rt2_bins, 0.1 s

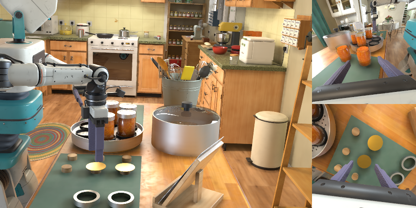R 399 -355 78, 0 0 -100, 31 -95 -1, 84. L 334 258 80, 35 -87 -34, -93 -37 0, 108. Camera 496 -1515 561, 8 96 -26, 100 -7 5

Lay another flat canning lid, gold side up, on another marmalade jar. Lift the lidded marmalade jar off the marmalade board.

0 128 128 128 128 128 128 88 128 128 128 128 128 128 41
